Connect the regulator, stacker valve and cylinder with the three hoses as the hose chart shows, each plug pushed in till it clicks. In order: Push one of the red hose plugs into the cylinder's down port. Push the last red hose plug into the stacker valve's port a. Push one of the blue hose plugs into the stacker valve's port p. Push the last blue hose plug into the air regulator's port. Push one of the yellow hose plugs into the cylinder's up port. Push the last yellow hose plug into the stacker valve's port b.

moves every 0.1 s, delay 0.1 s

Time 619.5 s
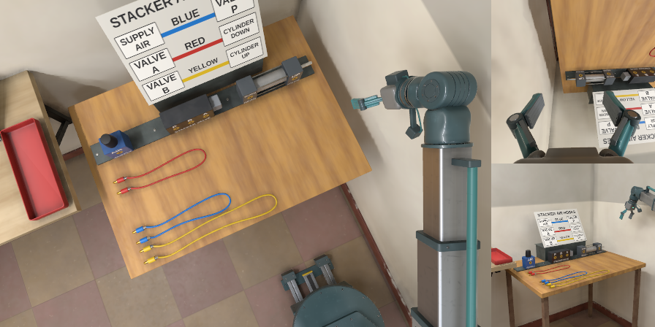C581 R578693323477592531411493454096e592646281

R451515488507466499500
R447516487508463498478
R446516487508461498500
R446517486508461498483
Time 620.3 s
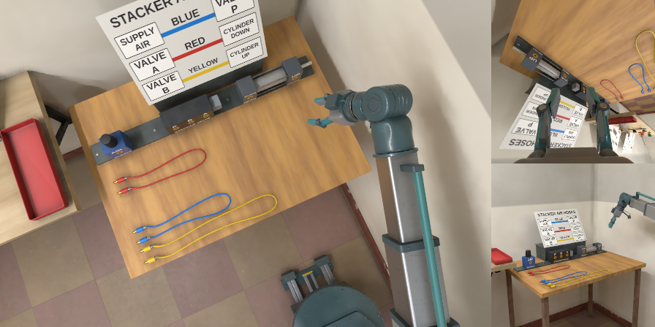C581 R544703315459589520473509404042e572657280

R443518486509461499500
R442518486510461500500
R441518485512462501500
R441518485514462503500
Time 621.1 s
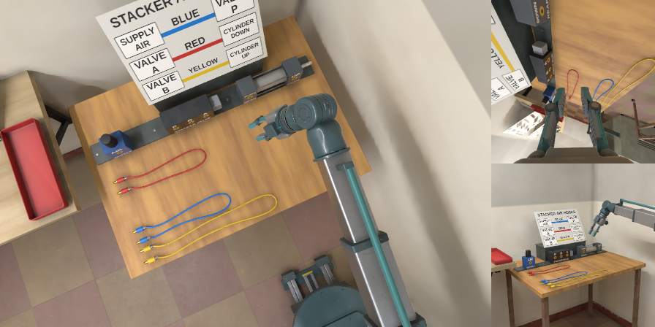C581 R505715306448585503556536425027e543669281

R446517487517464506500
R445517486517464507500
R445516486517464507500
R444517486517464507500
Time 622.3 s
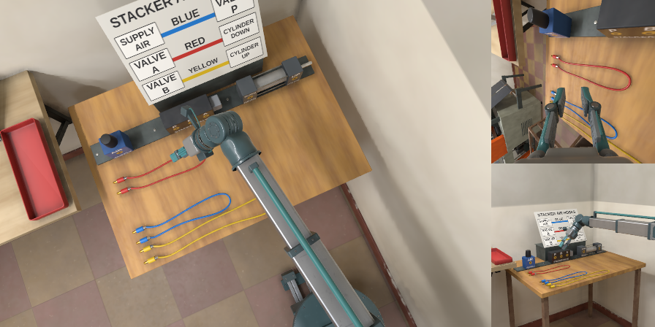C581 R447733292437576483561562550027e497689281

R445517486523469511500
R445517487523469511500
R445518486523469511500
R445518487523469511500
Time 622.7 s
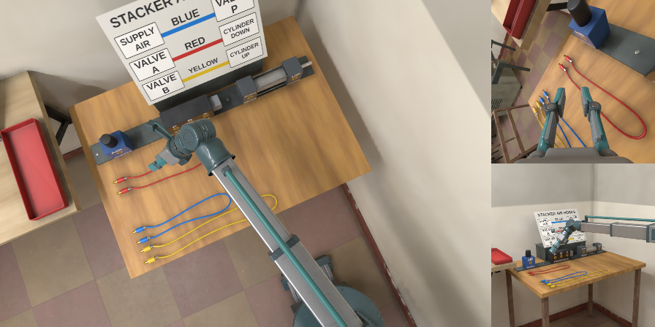C581 R429739287434573479529549582027e481696279

R444519486523469511500
R445522487523470511500
R448524487523472511500
R454523489521475510500
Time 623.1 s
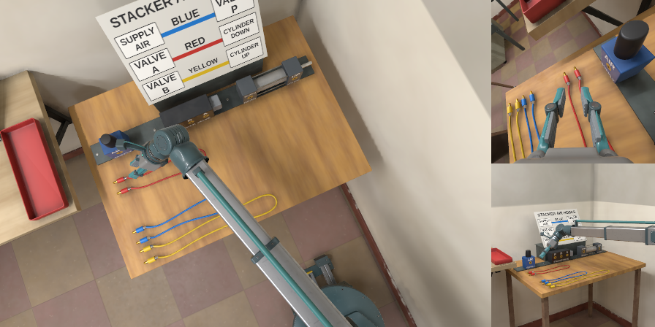C581 R410745283434570475491526596027e464703279

R464518491517480508500
R475514494512486506500
R486508496507492503500
hold
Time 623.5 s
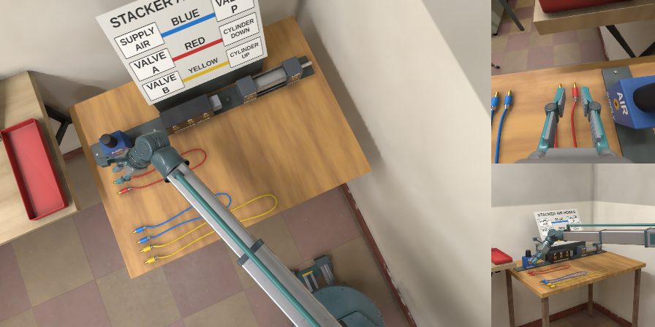C581 R396752280434570473465503594027e451710277

R498501500
hold
hold
hold
hold
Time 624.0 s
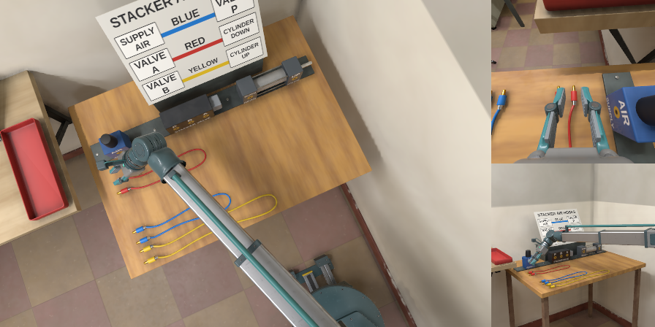C581 R395753279434570473462500592027e450711277

R499506500
R498513499
R496522499
R495527499
R496527499
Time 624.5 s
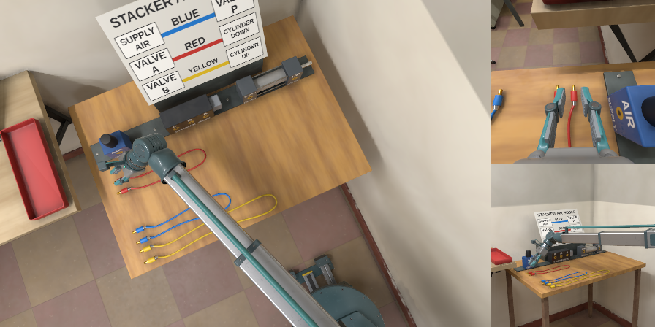C581 R394757279434570473462500593027e449714277

R498525499
R499520500
R500516500
R500511500
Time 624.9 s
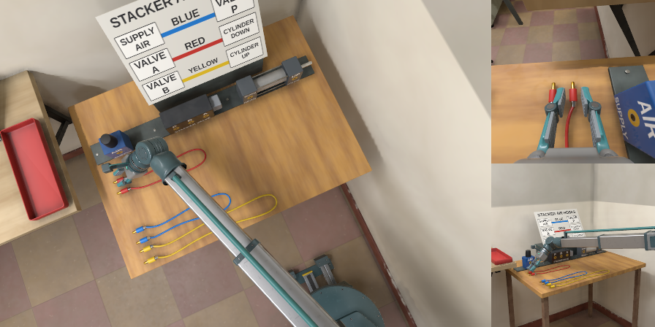C581 R393765279434570473462500593027e448722277

hold
hold
R500500500500500500473
hold
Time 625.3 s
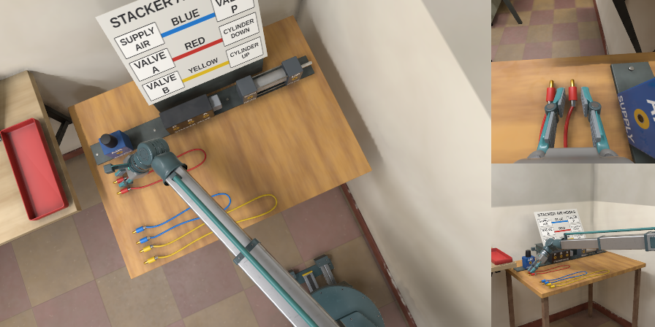C581 R393768279434570473462500593027e448724277

R500500500
hold
hold
hold
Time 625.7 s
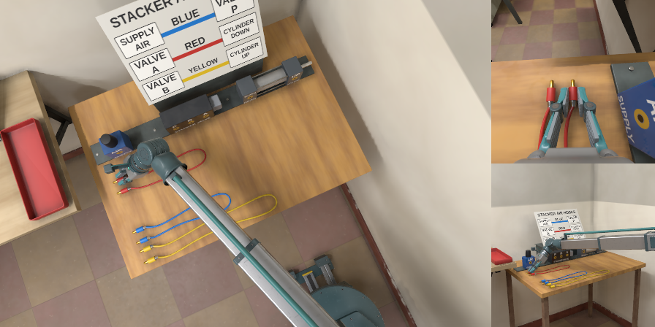C581 R393768279434570473462500593015e448724277

hold
hold
R501491500
R502480501500502500500
R508464504501507500500
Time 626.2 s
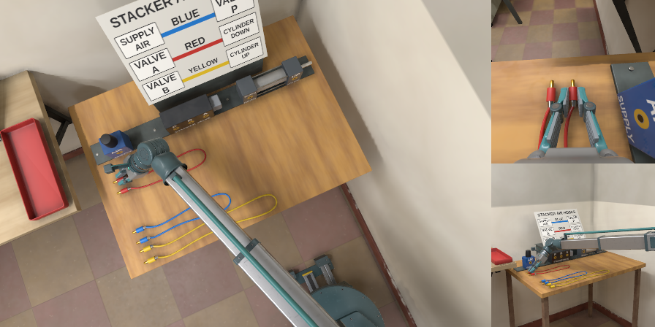C581 R393767279434570473462500593015e448724277

R517455508501513500500
R533460515500518500500
R548473521500520501500
R559487525500521501500
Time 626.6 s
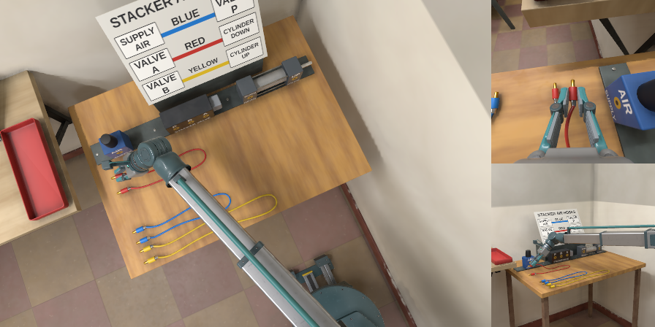C581 R398755281431570481474500596015e454712274

R564494526500521501500
R566497526500522500500
R566498526500522500500
R566499527500522500500
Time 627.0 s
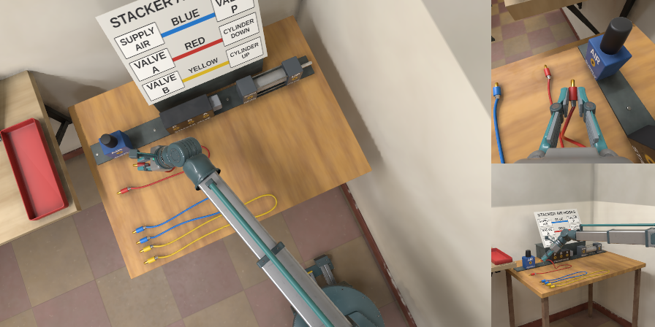C581 R419751290428569499498500600015e476709272

R566499527500522499500
R566499527500522499500
R567499527500522500500
R567499527500522500500
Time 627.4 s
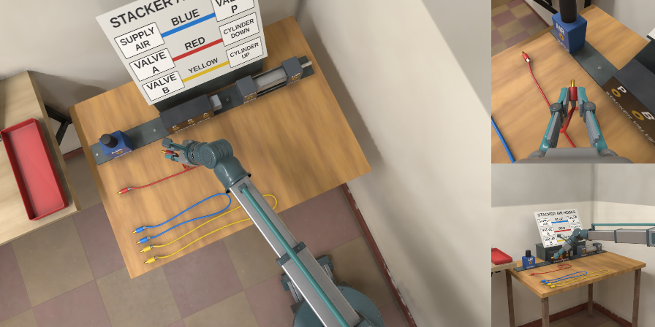C581 R441751299430569517524500597015e496708269

R567498527500522500500
R567498527500522500500
R566499526501522499500
R567499527501522499500
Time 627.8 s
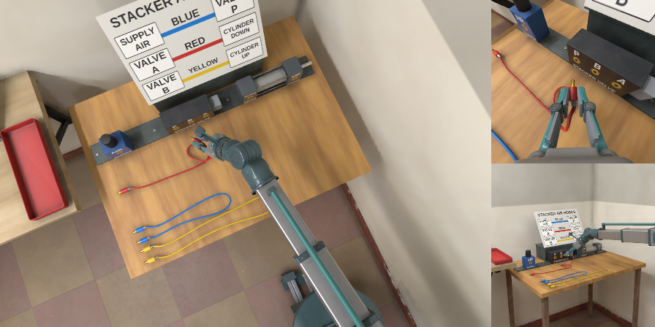C581 R464750308436569534548501588015e513708267

R567499526500522500500
R567498527500522500500
R567499527500522500500
R564501528500522499500
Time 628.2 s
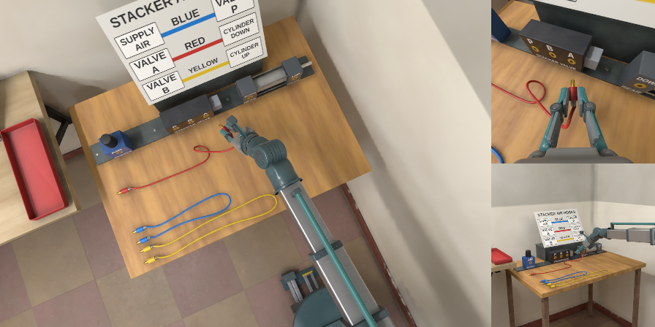C581 R487750317447569549568501573015e528707267

R558504530500522499500
R541511533500521500500
R524518534500519500500
R507520530501515500500
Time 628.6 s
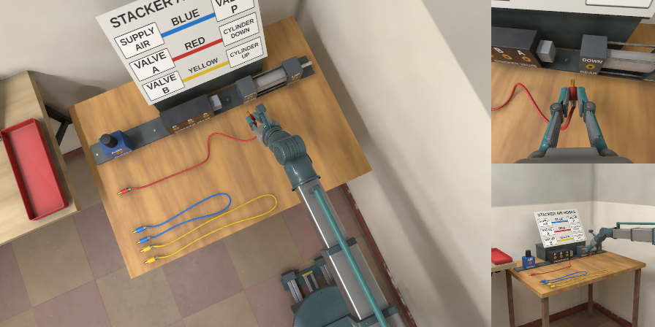C581 R507751327461569560584501554015e538708270

R499518523500511499500
R496511514
hold
R499502502500501500500
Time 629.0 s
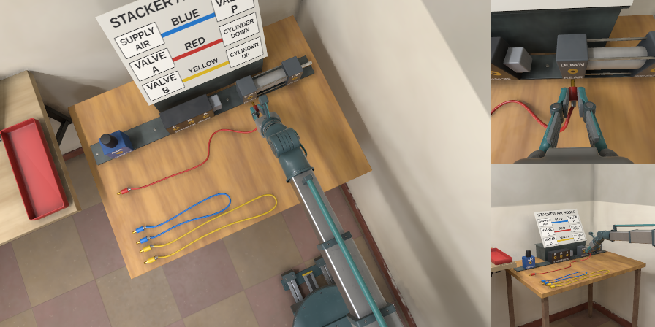C581 R508757336471570566591500541015e534714276

hold
hold
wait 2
R499500501
R498500503
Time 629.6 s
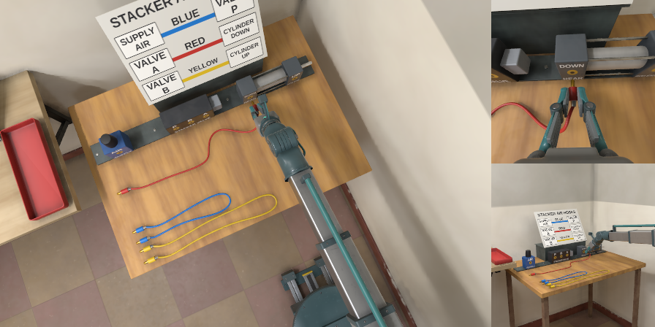C581 R508757336471569566592500540015e534714276

R497500505
R497500506
R497500506
R497499506
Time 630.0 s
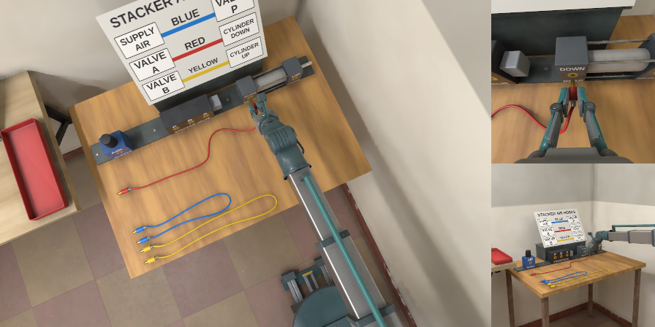C581 R507757338471570566592500540015e534714277

R497499506
R497500507
R497500507
R497500507
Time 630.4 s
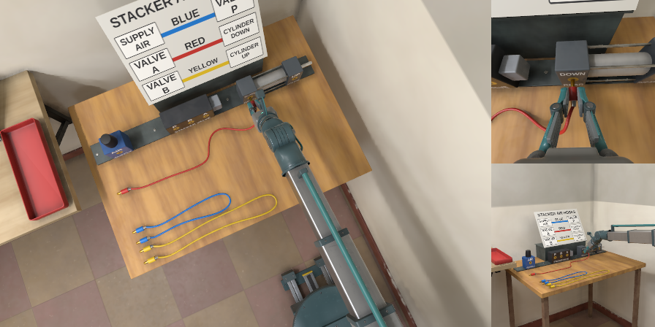C581 R506757340471570566592500540015e533714279

R497500506
R497500507
R496500508
R496500509
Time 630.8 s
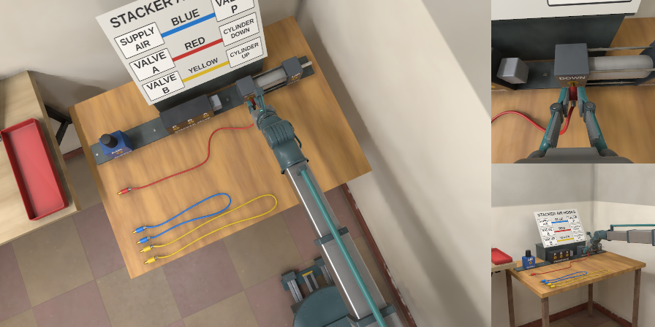C581 R506757341471570566592500540015e532714281

R496500508
R495500510
R495500510
hold
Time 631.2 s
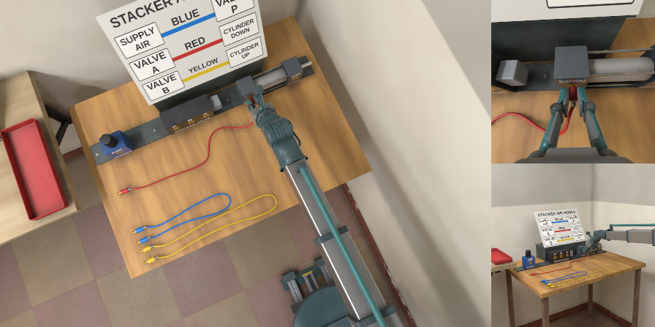C581 R505757343472571565592500540015e531714283

hold
hold
R499500501
R500500498
R501500497
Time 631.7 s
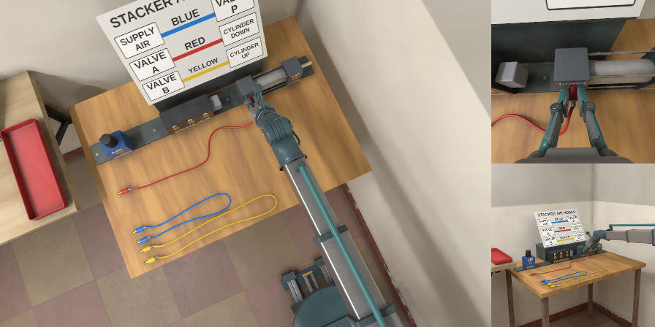C581 R505757343472570565592500540015e531714284

hold
hold
R500499498500500500515
R500499499500500500512
hold
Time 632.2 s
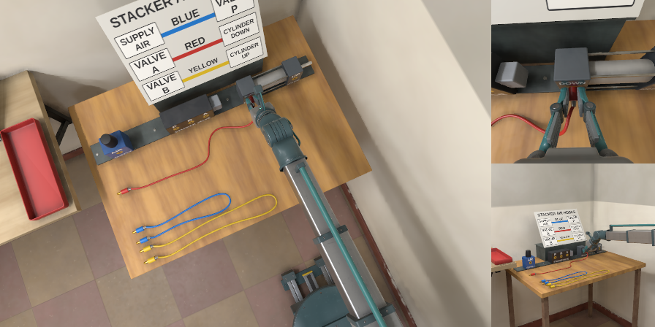C581 R505757343471569566592500540015e531714283

R500500500
hold
hold
hold
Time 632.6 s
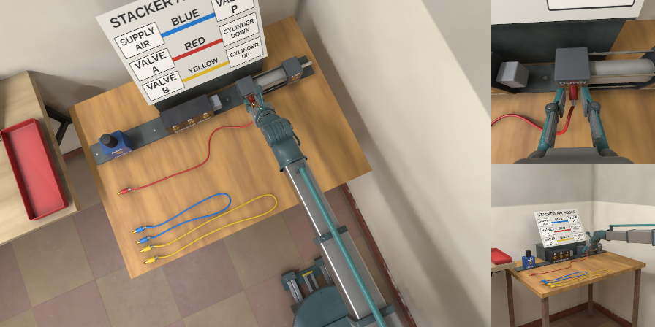C581 R505757343471569566592500540027e531714283

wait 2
R502493495
R505486488500498500500
R507475478500494500500
R506469471500489500500
R489474467500484500500
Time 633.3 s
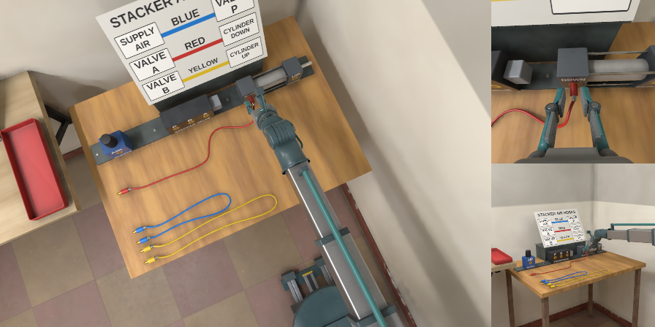C581 R506753340470569565591500542027e533711280

R470485465500480500500
R453495466500478500500
R445501466500478500500
R442502466500478500500
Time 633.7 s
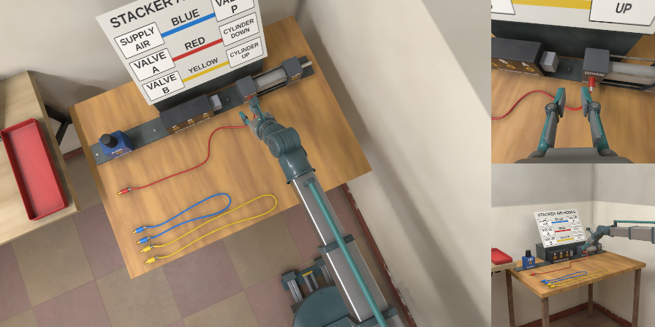C581 R498747328457569558580500560027e533705273

R441503466500478500500
R441503466500478500500
R441503466500477500500
R441503466499477500500
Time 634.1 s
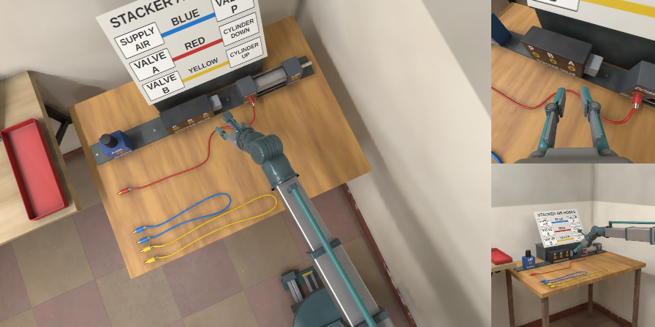C581 R479748317444570545562499578027e522705269

R441503466499477500500
R442503466500478501500
R442503465500478501500
R442504465500478500500
